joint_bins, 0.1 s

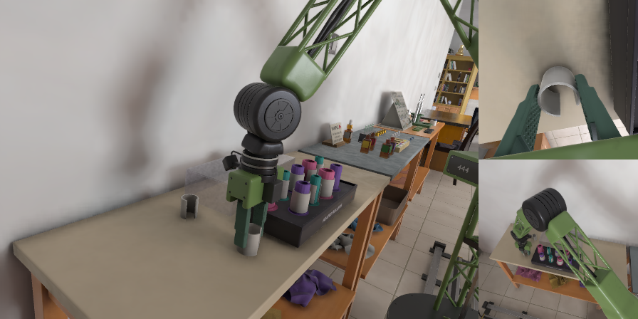R joints -8 53 95 1 32 60, 917 115 21, 0 1 -100, -80 -60 0, 43. Torso joints 654. Base. Camera 1114 600 332, -30 -91 -29, -95 28 11

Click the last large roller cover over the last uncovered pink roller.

128 126 128 128 130 128 83 128 128 128 128
